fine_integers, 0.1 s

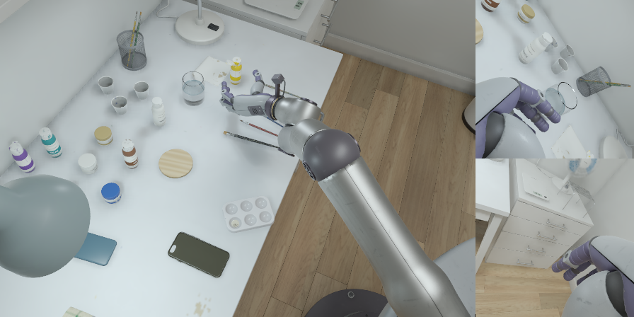R 399 -564 277, 0 0 -100, 100 0 0, 106, tips 16 -12 136, 28 115 137, 5 116 138, -18 116 134. L 796 121 125, 89 -40 -21, -28 -86 43, 77, tips 16 -5 137, 27 -98 138, 6 -98 138, -16 -98 134. Camera 145 614 946, 44 -35 -83, -54 -84 7
39861,-56442,27676,22212,22209,-7,10560,1639,-1214,13572,2838,11469,13733,550,11575,13786,-1762,11578,13388,79631,12080,12502,21015,367,15378,7663,1605,-488,13698,2678,-9809,13811,550,-9794,13798,-1603,-9819,13387

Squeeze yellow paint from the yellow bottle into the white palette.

39855,-56452,27669,22215,22213,1,10560,1639,-1213,13573,2838,11469,13733,550,11575,13786,-1762,11577,13388,81521,10686,11016,21901,-2635,15891,7649,1601,-477,13652,2702,-9803,13814,550,-9813,13799,-1640,-9828,13388
